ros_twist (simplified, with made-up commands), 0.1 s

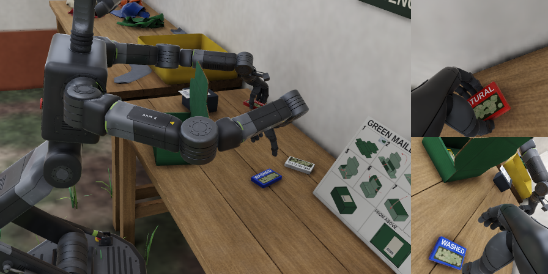R 600 -180 138, 19 10 -98, -39 92 2, 82, tips 15 -2 124, 21 95 126, 4 95 126, -12 96 122, -28 97 106. L 743 302 52, 0 -1 -100, -85 -53 0, 53, tips 15 -9 124, 21 -77 126, 4 -77 125, -13 -76 122, -27 -73 109. Base. Camera 96 -1359 851, 22 85 -49, 97 -20 9

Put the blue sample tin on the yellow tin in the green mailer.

right_twist: {linear: {x: 0.098, y: -0.001, z: -0.216}, angular: {x: 0.03, y: -0.13, z: 0.42}}
right_gripper: {position: 0.082}
right_thumb: {thumb_x: 0.000, thumb_y: 0.000, thumb_z: 0.000}
right_index: {index_x: 0.000, index_y: 0.000, index_z: 0.000}
right_middle: {middle_x: 0.000, middle_y: 0.000, middle_z: 0.000}
right_ring: {ring_x: 0.000, ring_y: 0.000, ring_z: 0.000}
right_little: {little_x: 0.000, little_y: 0.000, little_z: 0.000}
left_twist: {linear: {x: 0.000, y: 0.000, z: 0.000}, angular: {x: 0.00, y: 0.00, z: 0.00}}
left_gripper: {position: 0.038}
left_thumb: {thumb_x: 0.000, thumb_y: 0.000, thumb_z: 0.000}
left_index: {index_x: 0.000, index_y: 0.000, index_z: 0.000}
left_middle: {middle_x: 0.000, middle_y: 0.000, middle_z: 0.000}
left_ring: {ring_x: 0.000, ring_y: 0.000, ring_z: 0.000}
left_little: {little_x: 0.000, little_y: 0.000, little_z: 0.000}
cmd_vel: {linear: {x: 0.000, y: 0.000}, angular: {z: 0.00}}
